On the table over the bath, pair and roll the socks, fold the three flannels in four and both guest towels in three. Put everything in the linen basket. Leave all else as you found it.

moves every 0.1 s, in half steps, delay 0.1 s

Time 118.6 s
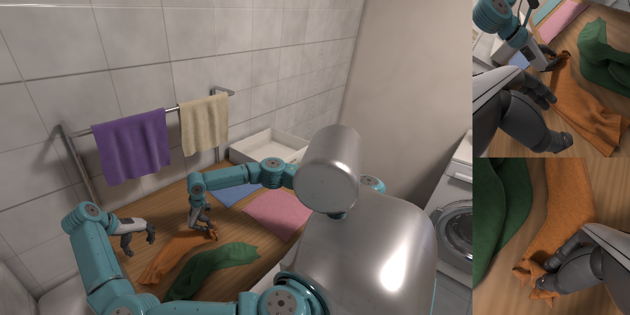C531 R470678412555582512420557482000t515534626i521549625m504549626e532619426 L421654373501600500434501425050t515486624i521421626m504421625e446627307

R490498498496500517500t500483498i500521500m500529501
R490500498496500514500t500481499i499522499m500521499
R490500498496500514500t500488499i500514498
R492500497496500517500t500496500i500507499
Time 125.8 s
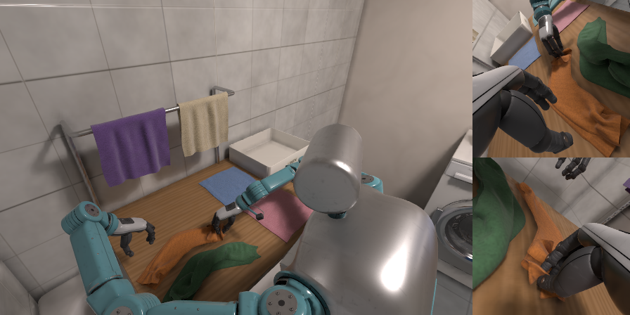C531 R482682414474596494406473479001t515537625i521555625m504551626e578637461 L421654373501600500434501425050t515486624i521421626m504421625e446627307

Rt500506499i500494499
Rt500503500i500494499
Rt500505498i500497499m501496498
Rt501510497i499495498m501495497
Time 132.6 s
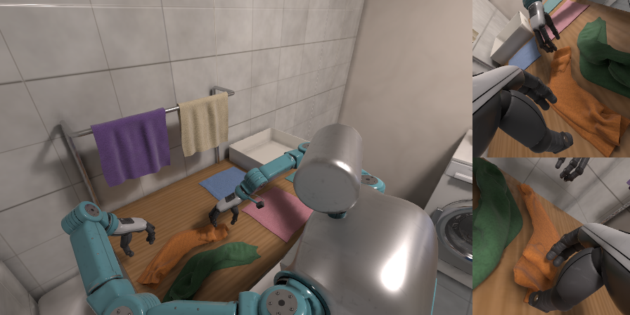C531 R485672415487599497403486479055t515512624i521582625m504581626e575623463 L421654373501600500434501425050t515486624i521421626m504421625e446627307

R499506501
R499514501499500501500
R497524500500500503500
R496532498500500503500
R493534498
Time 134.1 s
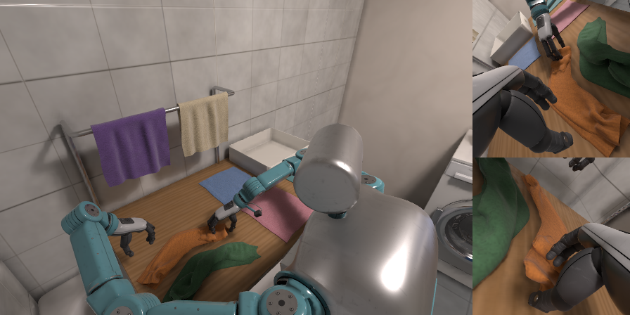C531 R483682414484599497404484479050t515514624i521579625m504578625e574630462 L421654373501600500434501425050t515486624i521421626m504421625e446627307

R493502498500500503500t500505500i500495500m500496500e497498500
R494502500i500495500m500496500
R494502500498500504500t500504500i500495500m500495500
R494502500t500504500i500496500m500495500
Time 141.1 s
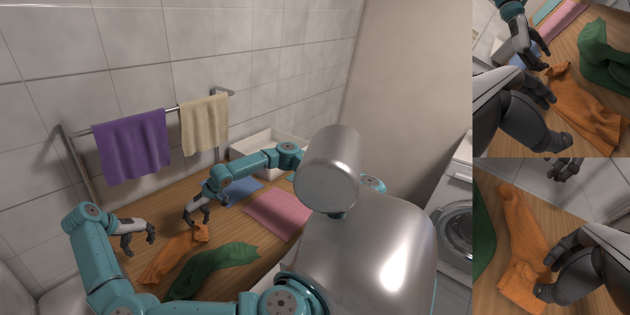C531 R465664410502600500401502488031t515524624i521569625m504570626e552612451 L421654373501600500434501425050t515486624i521421626m504421625e446627307

R564492526499516501500
R562498533500516500500
R560502535499516499500
R557504537500514497500
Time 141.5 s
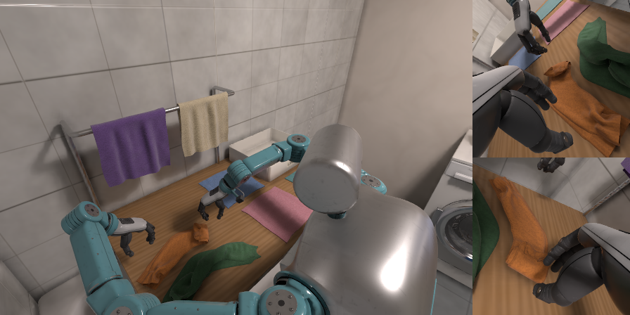C531 R478663416499600500400499501031t515524624i521569625m504570626e564611459 L421654373501600501434501425050t515486624i521421626m504421625e446627307

R549504537501512499500
R541504533500510500500
R531504526499508499500e533496513
R522504518500506497500
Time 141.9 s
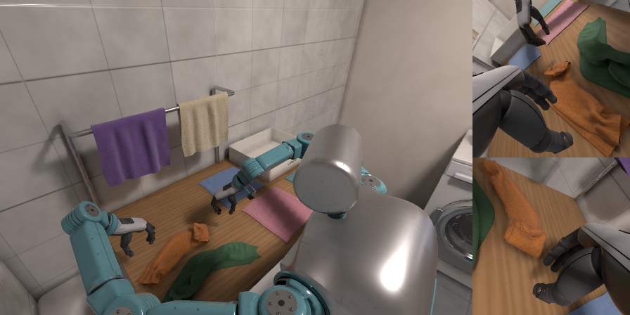C531 R488663423500600500400500510031t515524624i521569625m504570626e574611463 L421654373501600500434501425050t515486624i521421626m504421625e446627307

hold
R503500503
R501500501500500500500
hold
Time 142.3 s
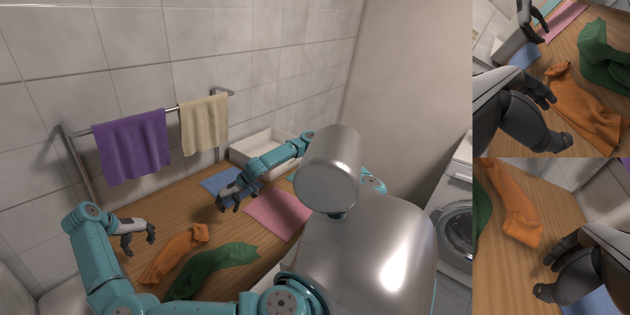C531 R490664425501600500401501511031t515524624i521569625m504570626e575611463 L421654373501600500434501425050t515486624i521421626m504421625e446627307

R499500499t500497500i500503500m500503500
R490500495500498503500t500492500i500508500m500508500
R484502491500494506500
R475502487500490508500
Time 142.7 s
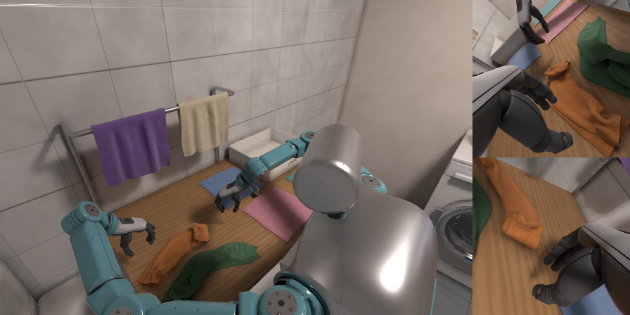C531 R489664424499600500401499510041t515519624i521575626m504575626e574611463 L421654373501600500434501425050t515486624i521421626m504421625e446627307

R470502484499488511500
R466506480499486514500
R466508480499486514500
R466510480498486515500
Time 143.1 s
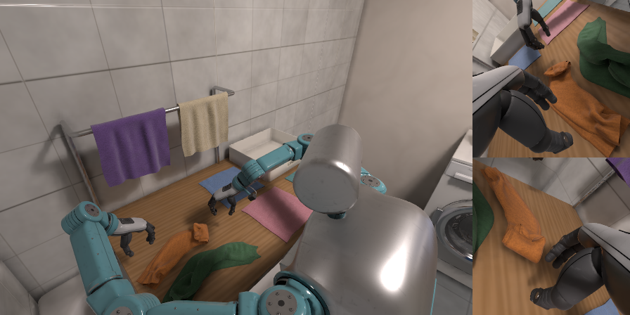C531 R482665421491600499400491501046t515516624i521577625m504577626e571615462 L421654373501600500434501425050t515486624i521421626m504421625e446627307

R467512478499484517500
R467516481500482518500
R468520483499480520500e493524495
R471524483497482521500
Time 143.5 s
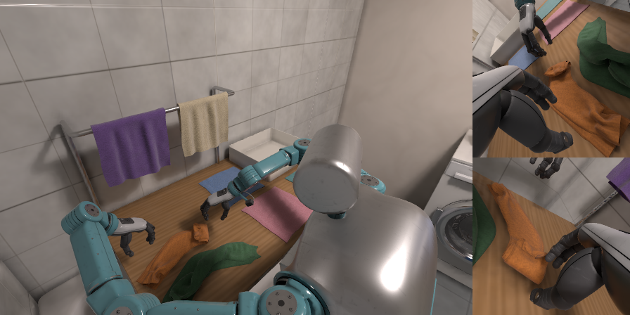C531 R474668416479598497403479489046t515516624i521577625m504578626e569620461 L421654373501600500434501425050t515486624i521421626m504421625e446627307

R474526483497484521500
R480534486498490518500
R484538491496496517500
R490536495496500514500
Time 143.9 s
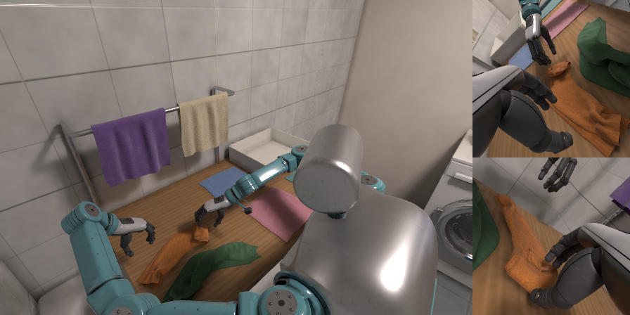C531 R469674413466594492408465480046t515516624i521577625m504578626e569630460 L421654373501600500434501425050t515486624i521421626m504421625e446627307

R496532498498500510500
R500526500
R500518500
R500510500
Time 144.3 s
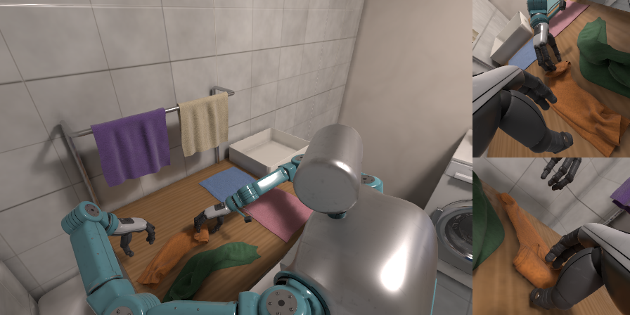C531 R468680412460591491411459480046t515516624i521577625m504578626e570636459 L421654373501600500434501425050t515486624i521421626m504421625e446627307

hold
hold
R497508500t500505501i500495500m500494500
R496508498500500503500
R494508500498500504500t500504500i500495500m500494500
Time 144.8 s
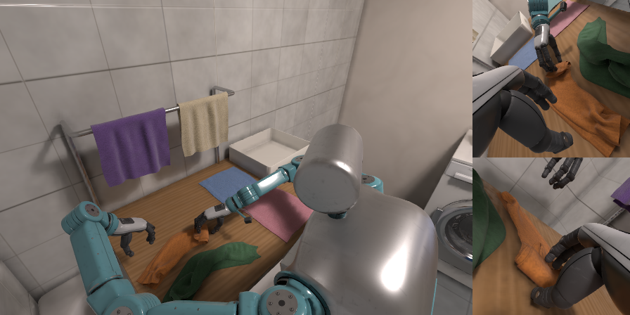C531 R467680412460591491411459480038t515521625i521574625m504573626e570637458 L421654373501600500434501425050t515486624i521421626m504421625e446627307

R494508500498500504500t500504500i500495500m500494500
R494508500498500504500t500504500i500495500m500494500
R496508498498500504500i500495500m500494499
R496506498500500506500t500503500i500494500m500494499
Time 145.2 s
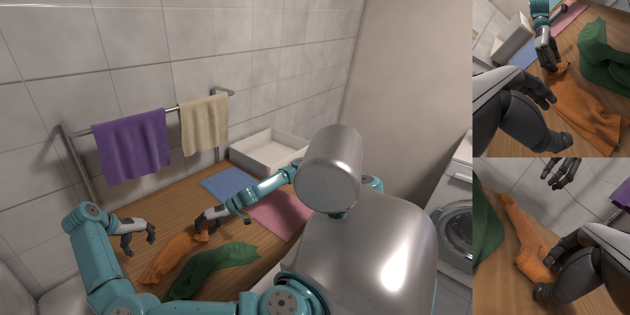C531 R466681412457590490412456481025t515527624i521568626m504567626e570639458 L421654373501600500434501425050t515486624i521421626m504421625e446627307

R496506498t500503500i500494500m500494500
R494506500500502503500t500503500i500494500m500495500
R494506500498502504500t500503501i500494500m500495500
R494506500498500504500i500494500m500494500
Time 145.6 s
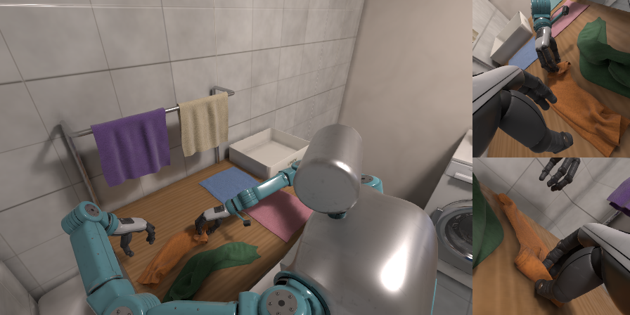C531 R465681412454588490414453481015t515531624i521561626m504561626e571642457 L421654373501600500434501425050t515486624i521421626m504421625e446627307

R494506500500500503500t500504500i500493499m500494499
R496508498500500503500t500505499i500493499m500493499
R496508498498500504500t500506499i500494499m500493499
R497508500t500503500i500494500m501498500
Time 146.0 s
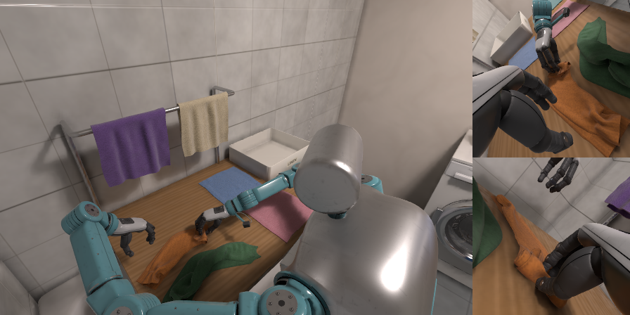C531 R464681412451587489415450481008t516533625i521555626m503556626e571644456 L421654373501600500434501425050t515486624i521421626m504421625e446627307

Rt499500500i500494499m501499499
Ri500492498
Rt500506498i499495498m500495498
Rt500510497i499493497m500494498
Rt500511497m500494498
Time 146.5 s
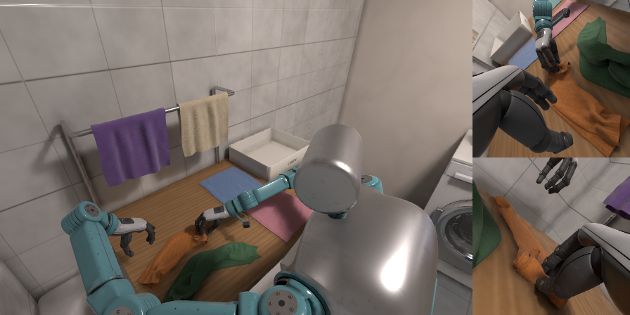C531 R464681412451586489416450482006t516533625i522552626m504556626e571644456 L421654373501600500434501425050t515486624i521421626m504421625e446627307

Ri499493497
hold
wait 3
R504502504500500494500
R508494512502498490500
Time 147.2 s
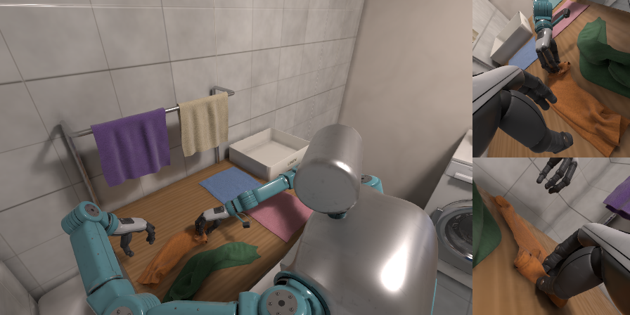C531 R464681412451586489416450481006t515534624i522553626m504556626e571644457 L421654373501600500434501425050t515486624i521421626m504421625e446627307

R512488519504498486500
R516484524504498483500
R518486527504498483500
R520488531504496483500
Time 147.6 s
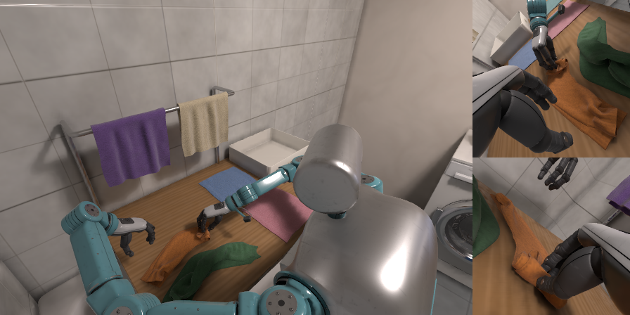C531 R467679416460591490411459479004t515534624i522552626m504555626e571632460 L421654373501600500434501425050t515486624i521421626m504421625e446627307

R521492532504496483500e501426513
R522494534505496485500
R524496532505496485500
R522494531504498486500
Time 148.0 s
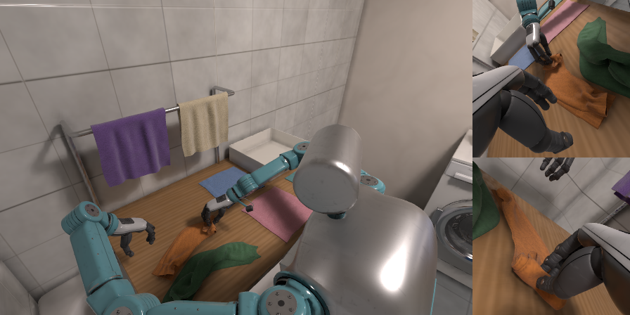C531 R472678423471595492408470475004t515534624i522552626m504554626e572618462 L421654373501600500434501425050t515486624i521421626m504421625e446627307

R522496531505498485500
R522496531504496483500
R517494531505496479500
R513494526507496475500
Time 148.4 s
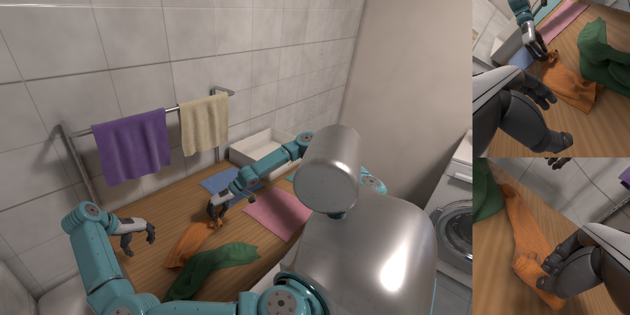C531 R477677430482598495406481473004t515534624i521552626m504554626e572608462 L421654373501600500434501425050t515486624i521421626m504421625e446627307

R505492514509492474500
R494490505510490472500
R486490496512490471500
R483490493512490471500e442484466
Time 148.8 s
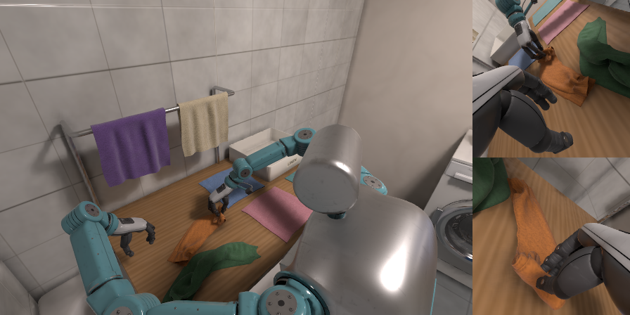C531 R478675433502600501406502467004t515534624i521552625m504554625e565606458 L421654373501600500434501425050t515486624i521421626m504421625e446627307

R482490492511490474500e441484461
R482492492511490474500
R479492492513490472500
R477496489513490472500
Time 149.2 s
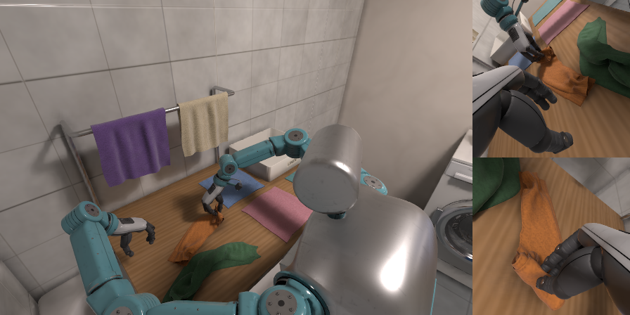C531 R475673432522597510411524461004t515534624i521552625m504553625e552604449 L421654373500600500434501425050t515486624i521421626m504421625e446627307

R474500486513488475500
R471504486511484477500
R467508484513482478500
R466512483512480481500
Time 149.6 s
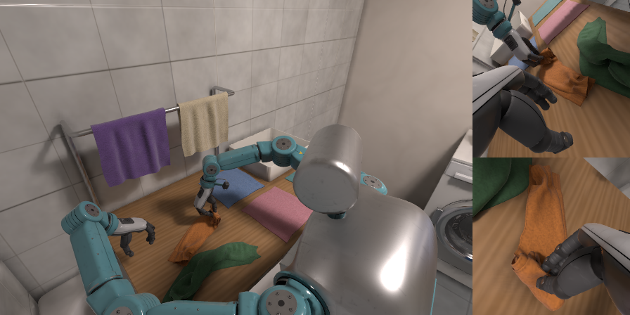C531 R470673429538590521422544455003t515534624i521552625m504553625e537608434 L421654373501600500434501425050t515486624i521421626m504421625e446627307

R471514483508484491500e455542425
R478514487503490500500e474536456
R485514495500494503500
R489512497498496504500
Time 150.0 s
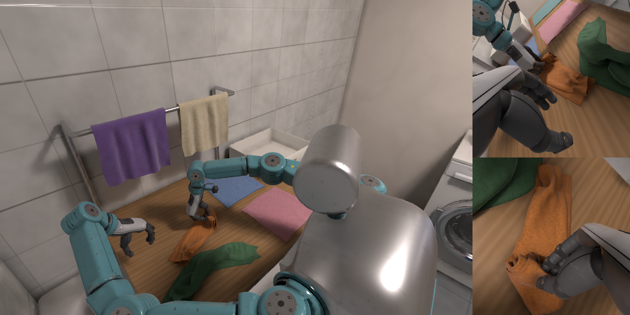C531 R465675426541587529430550449003t515534624i521552625m504553625e530616422 L421654373501600500434501425050t515486624i521421626m504421625e446627307

hold
R497502500
hold
hold
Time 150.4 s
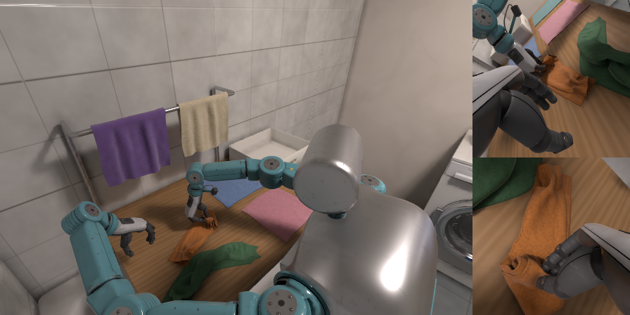C531 R464677426539587529430548448003t515534624i521552625m504553625e530617421 L421654373501600500434501425050t515486624i521421626m504421625e446627307

hold
R499500499496500504500i499494498
R496500498492500509500t500505498i499499499m500502499
R496498498491500514500t500496499i500510500m500510500e522506545
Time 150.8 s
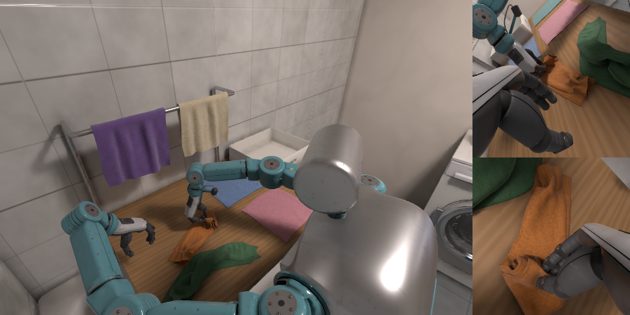C531 R463677425537589527429546447003t515534624i521552626m504553625e531616424 L421654373501600500434501425050t515486624i521421626m504421625e446627307

R496498498491500514500t500490500i500516500m500515500
R497500500489502512500t500489501i500516500
R497500497489500512500t500493501i500509500
R497500497489500512500
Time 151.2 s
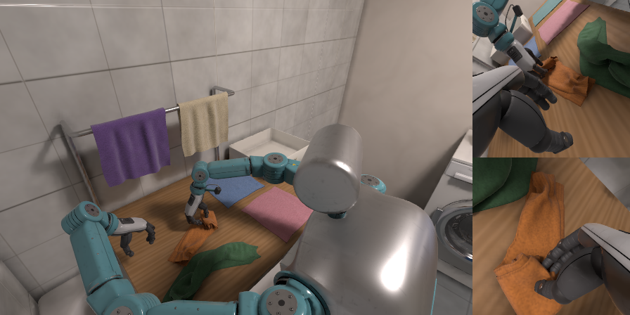C531 R462677425529594521425535444028t515525624i521568625m504568625e536618433 L421654373501600500434501425050t515486624i521421626m504421625e446627307

R497500497491500514500
R497500497491500514500
R499500499489500512500t500501500
hold
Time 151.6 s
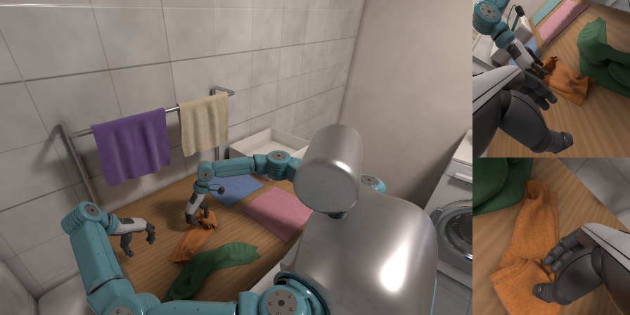C531 R461677424519597514422524442031t515524625i521570625m504569625e540619438 L421654373501600500434501425050t515486624i521421626m504421625e446627307

R499500499
hold
hold
hold
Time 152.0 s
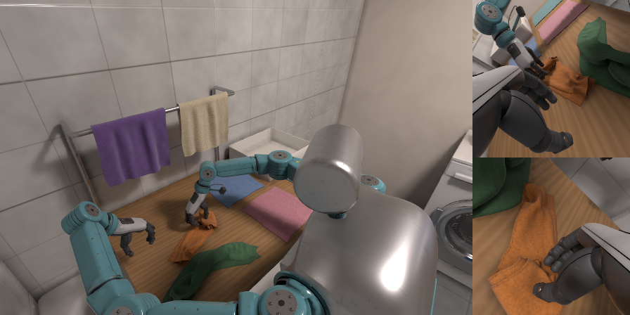C531 R461677424517598512422521442030t515524625i521570625m504569625e540620439 L421654373501600500434501425050t515486624i521421626m504421625e446627307

R499490501498500504500t500497500i500502500m500503500
R499478501495500507500t500492500i500508500m500509500
R500464500492500509500t500487500i500513500m500514500
R503458500491500514500t500488500i500512500m500512500
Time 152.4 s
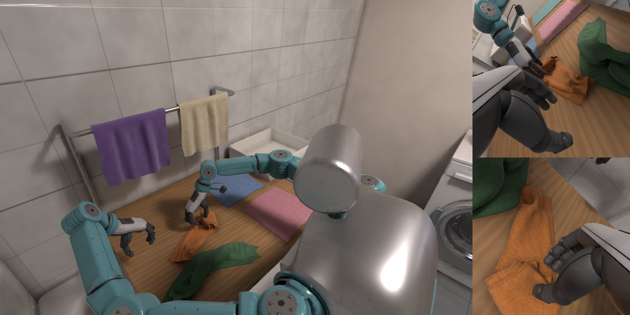C531 R460674424514599510421517441041t515519625i521575626m504575625e542618441 L421654373501600500434501425050t515486624i521421626m504421625e446627307

R512460511486500518500
R523466520485500519500
R534474526485500519500
R541482528485500519500e569512553
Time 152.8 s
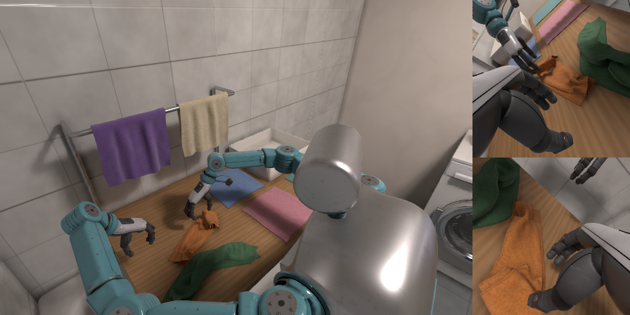C531 R463666426501600501420501441060t515510625i521584626m504584625e553619452 L421654373501600500434501425050t515486624i521421626m504421625e446627307

R544494531483500520500e574522549
R542506532483500520500e571534541
R537514529485500519500e565538531
R531516523488500516500
